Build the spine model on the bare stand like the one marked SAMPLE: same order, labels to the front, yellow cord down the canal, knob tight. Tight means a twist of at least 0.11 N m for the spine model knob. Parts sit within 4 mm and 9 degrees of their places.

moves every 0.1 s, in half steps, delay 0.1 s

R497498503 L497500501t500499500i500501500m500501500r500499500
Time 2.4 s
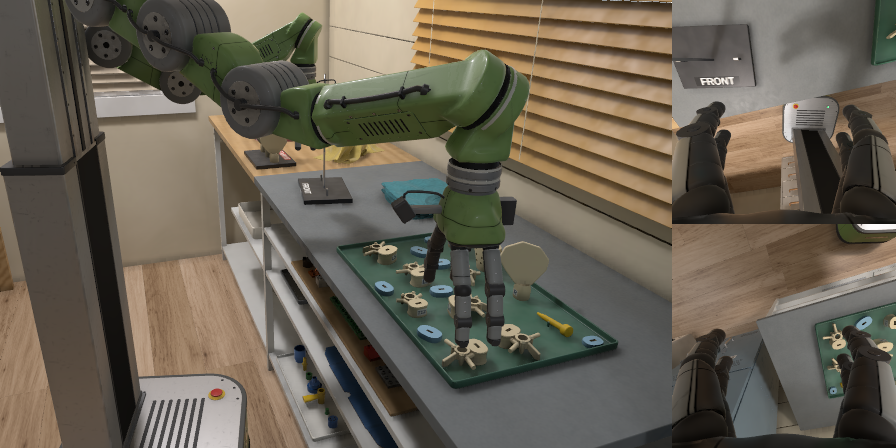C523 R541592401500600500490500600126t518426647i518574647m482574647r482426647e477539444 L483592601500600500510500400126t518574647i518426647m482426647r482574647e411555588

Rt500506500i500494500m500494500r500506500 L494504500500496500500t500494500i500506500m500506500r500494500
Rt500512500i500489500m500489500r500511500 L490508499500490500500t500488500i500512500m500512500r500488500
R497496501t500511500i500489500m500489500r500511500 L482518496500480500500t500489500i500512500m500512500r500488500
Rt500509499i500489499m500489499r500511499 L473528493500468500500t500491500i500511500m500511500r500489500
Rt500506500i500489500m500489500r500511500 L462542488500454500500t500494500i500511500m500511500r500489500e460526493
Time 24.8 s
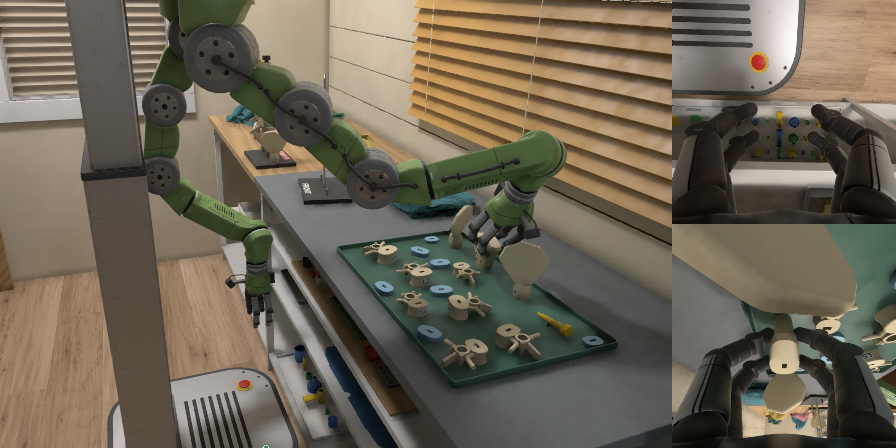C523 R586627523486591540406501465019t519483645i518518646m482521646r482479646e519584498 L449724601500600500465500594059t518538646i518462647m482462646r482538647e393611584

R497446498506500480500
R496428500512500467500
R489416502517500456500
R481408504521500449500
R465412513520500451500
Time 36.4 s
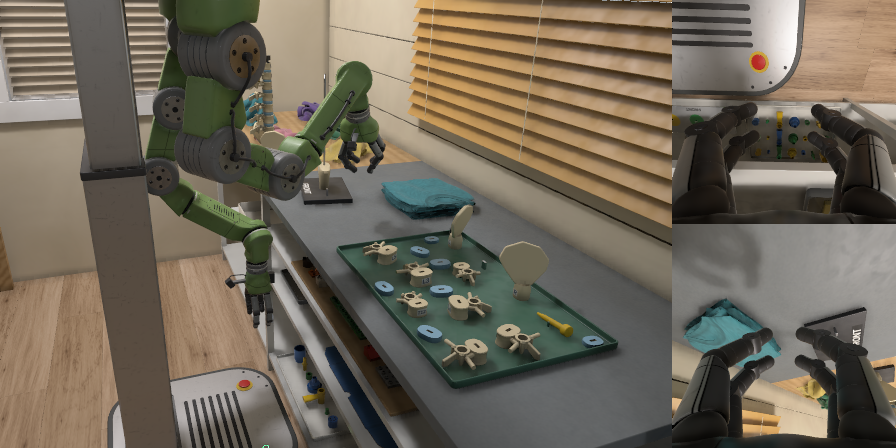C523 R527607591520591536407506537020t519482646i518518645m482517645r482483645e471591521 L449724601500600500465500594059t518538646i518462647m482462647r482538647e393611584

R579486396493550493500
R578488393493550493500m500503501
R577490392494552494500t500499500
R577494392494552494500
R576496394493552493500
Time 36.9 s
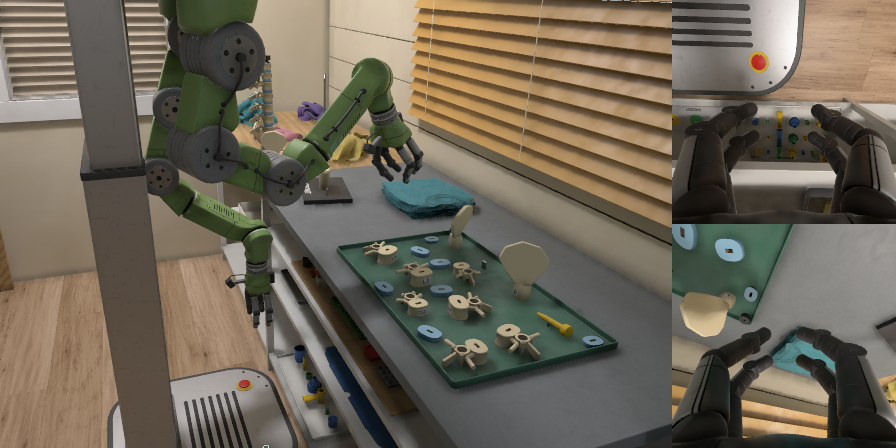C523 R546604566536591521430511570027t519478647i518522647m482522646r482478646e473591515 L449724601500600500465500594059t518538646i518462647m482462646r482538647e393611584

R575498391493552493500e516496486
R575500391494552491500e518496488
R573502390494552491500e522498488
R570506391494550491500e525500490
R569508392494548491500
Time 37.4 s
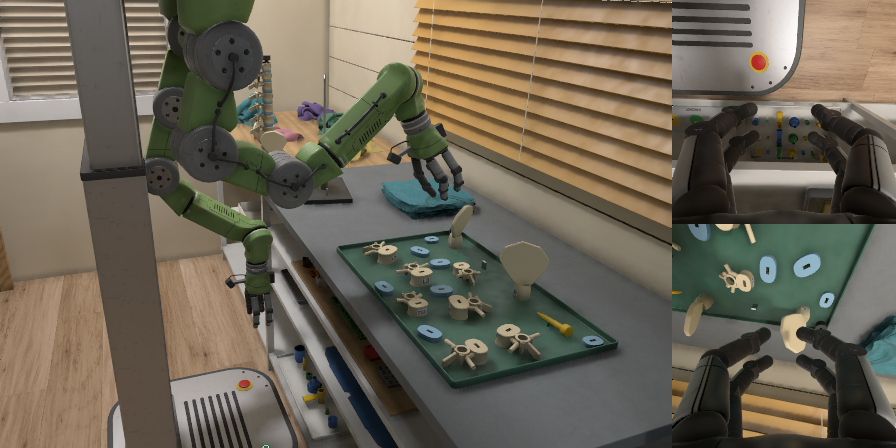C523 R566605537546589498469518593028t519478647i518522647m482522646r482478646e479590511 L449724601500600500465500594059t518538646i518462647m482462647r482538647e393611584

R563508398494546491500
R559508405495542492500
R551508417494536494500
R542510427494530494500
R535508439494526494500
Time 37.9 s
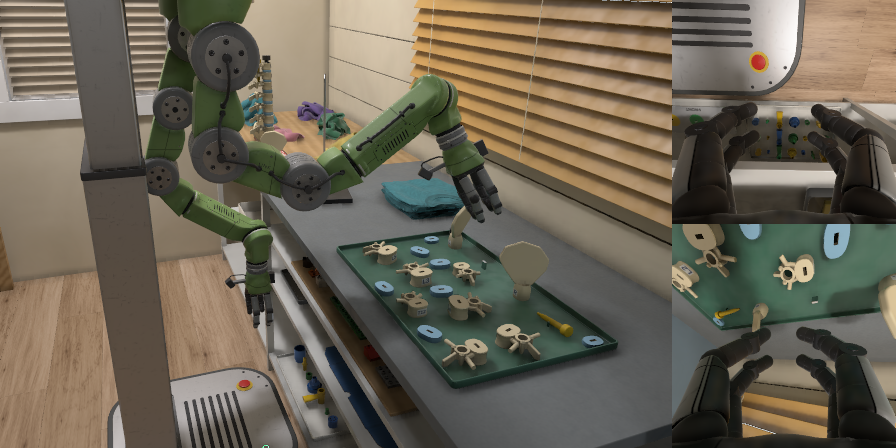C523 R581608514546586478504523597028t519478647i518522647m482522646r482478646e487590509 L449724601500600500465500594059t518538646i518462647m482462646r482538647e393611584

R528508449496522495500
R524512459498516496500
R522514466499512497500
R517512478499508497500
R509512487
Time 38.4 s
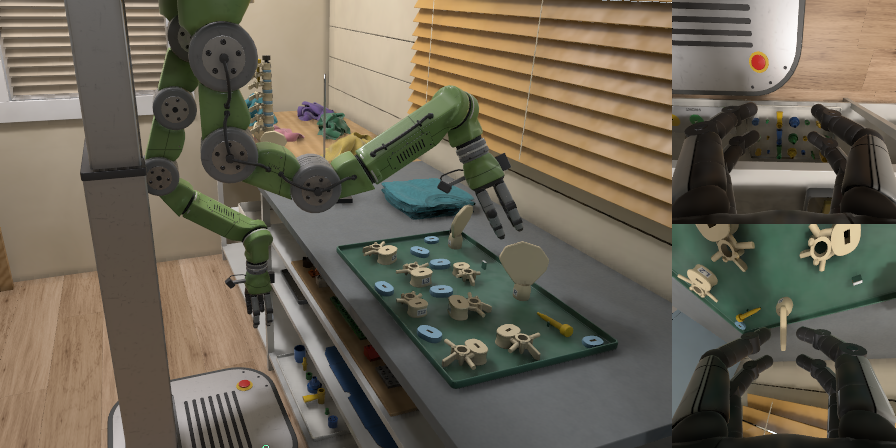C523 R588611503544584470518524595028t519478647i518522647m482522646r482478646e492590507 L449724601500600500465500594059t518538646i518462647m482462646r482538647e393611584

R504508493
hold
hold
hold
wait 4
R498498503
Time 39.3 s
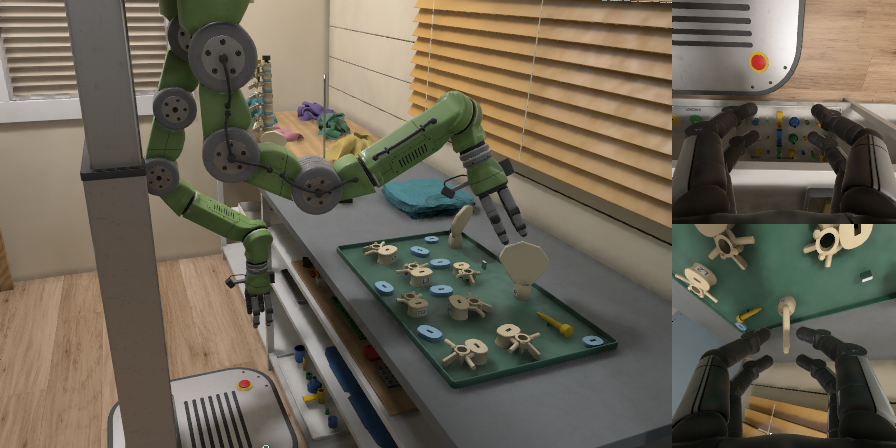C523 R589612502545584470518525595028t519478647i518522647m482522646r482478646e492591507 L449724601500600500465500594059t518538646i518462647m482462646r482538647e393611584

hold
hold
hold
R504506498
R509516497
R513526494498500499500
